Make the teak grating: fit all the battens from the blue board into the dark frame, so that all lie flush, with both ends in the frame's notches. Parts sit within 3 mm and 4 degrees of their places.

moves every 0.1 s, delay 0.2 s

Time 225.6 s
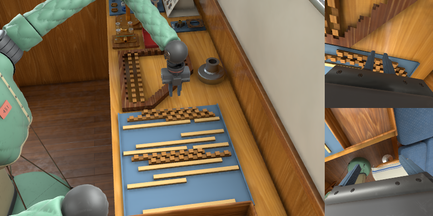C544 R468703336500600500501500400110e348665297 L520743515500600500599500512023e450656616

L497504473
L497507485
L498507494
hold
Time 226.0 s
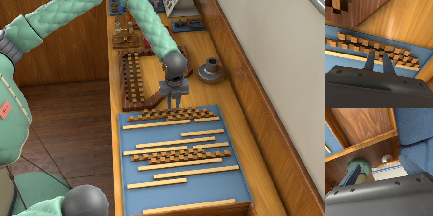C544 R468703336500600500501500400110e348665297 L518746502500600500599500512023e455656607

L499499500
hold
hold
hold
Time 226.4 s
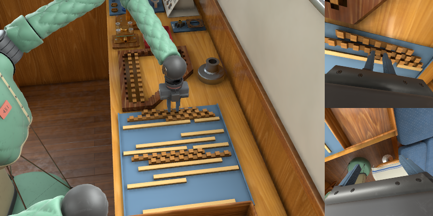C544 R468703336500600500501500400110e348665297 L518747501500600500599500512023e455657606

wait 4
L499498502
hold
hold
hold
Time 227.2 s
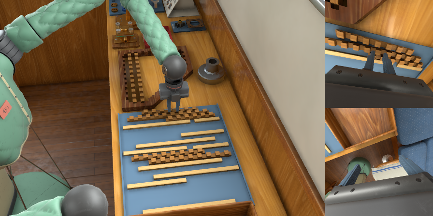C544 R468703336500600500501500400110e348665297 L518747501500600500599500512023e455657607

L498504500
L498508499
L498511500
L499510501
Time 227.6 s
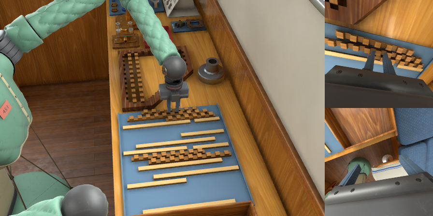C544 R468703336500600500501500400110e348665297 L518749501500600500599500512023e456658606

L499508501
L499504501
L499501501
hold
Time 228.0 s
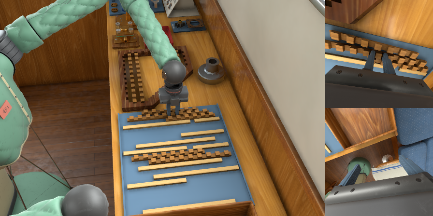C544 R468703336500600500501500400110e348665297 L518753501500600500599500512023e457660606

L499499501500500500477
hold
hold
hold
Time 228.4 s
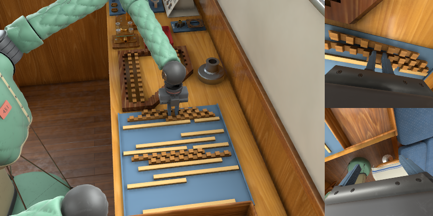C544 R468703336500600500501500400110e348665297 L518753501500600500599500512016e457660606

L498497501
L498491501e502497494
L499483502
L497475506500501500500
L493471512500502500500
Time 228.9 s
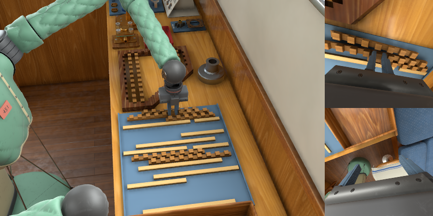C544 R468703336500600500501500400110e348665297 L518750501500600500599500512016e456658606

L489477519500507500500
L488485525500513500500e488499518
L488492525500516500500
L489495523500518500500
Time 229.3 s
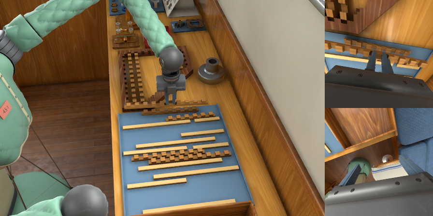C544 R468703336500600500501500400110e348665297 L514740510500600500600500498016e450655614

L489496522500519501500
L489497521500518501500
L489497521500518500500e491506515
L488498522500518500500e490505515
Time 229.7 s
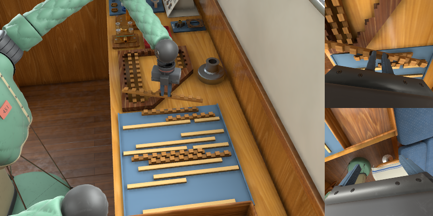C544 R468703336500600500501500400110e348665297 L510739518500600500596500473016e444657624

L489498522500518500500
L489498522500518500500
L489498521500518500500
L489499521500518500500
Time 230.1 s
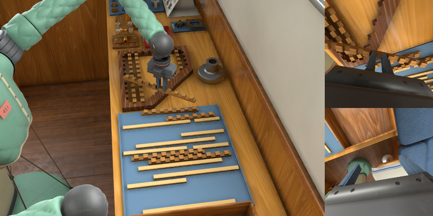C544 R468703336500600500501500400110e348665297 L506739528500600500585500447016e438660633

L489499522500518500500e489507514
L489499522500518500500e488506514
L489499521500518500500e489507513
L489499522500519500500
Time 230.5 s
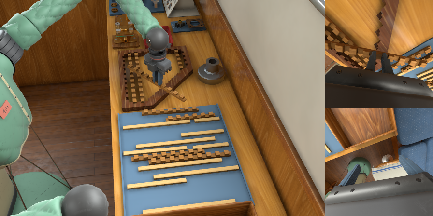C544 R468703336500600500501500400110e348665297 L502739537500600500567500426016e432662641

L489498521500518500500
L489499522500518500500
L489499522501518500500
L489500522500518500500
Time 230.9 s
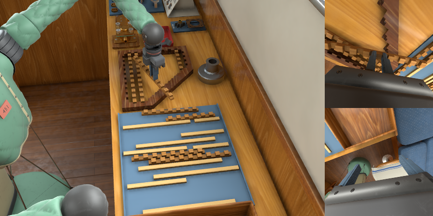C544 R468703336500600500501500400110e348665297 L497739548500600500540500408016e424666649

L488500523500518500500e485508513
L487501525500516500500e483506513
L486502527500511500500
L486504528500506500500
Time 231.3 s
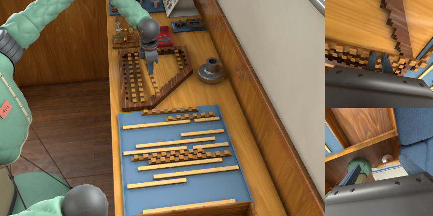C544 R468703336500600500501500400110e348665297 L493740558500600500516499401016e416670657

L490508520
L495510510500501501500
L498506503
hold
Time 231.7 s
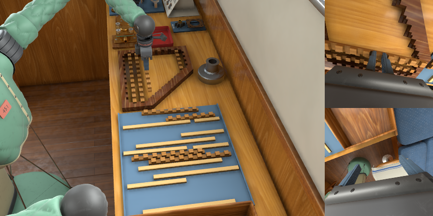C544 R468703336500600500501500400110e348665297 L490744566499600500512500401016e409674662

hold
L498498501500500499500
hold
hold
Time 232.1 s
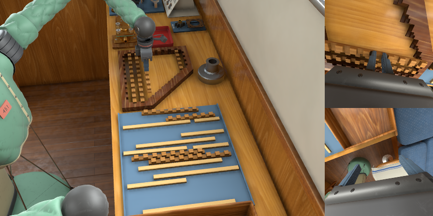C544 R468703336500600500501500400110e349665297 L490744565500600500512500401016e409674662

hold
hold
L500500501
hold
L499499500
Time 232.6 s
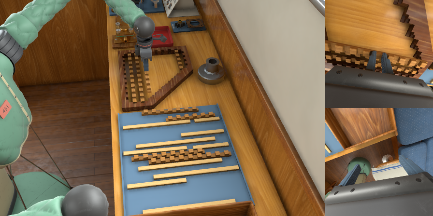C544 R468703336500600500501500400110e349665297 L490744566500600500512500401016e409674662

hold
hold
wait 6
L499502501
L499505501
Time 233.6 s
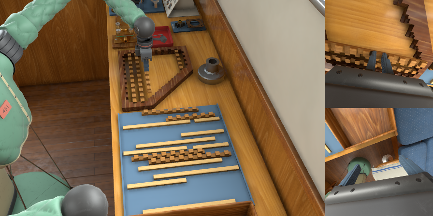C544 R468703336500600500501500400110e348665297 L490744565500600500512500401016e409674662

L500506501499500500500
L500507500
L499506500
L499504500
